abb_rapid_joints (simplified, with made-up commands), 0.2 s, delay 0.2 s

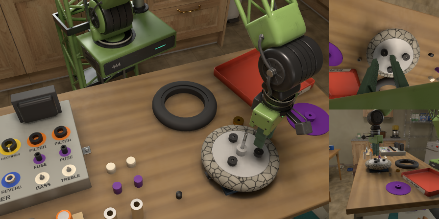R joints 1 33 101 0 47 167, 836 -16 119, 0 0 -100, 20 -98 0, 30. Torso joints 567. Base. Camera 1106 -507 769, -55 40 -73, 58 81 0
MoveAbsJ [1.2,32.6,100.9,0.3,46.7,166.8], v10, fine, tool0;
g_MoveTo 30.2;
Set_torso [567.3];
Set_base [0.0,0.0,0.0];

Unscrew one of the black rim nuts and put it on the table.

MoveAbsJ [1.2,33.7,102.2,0.1,43.9,167.4], v40, fine, tool0;
Set_base [-0.1,-0.2,0.0];
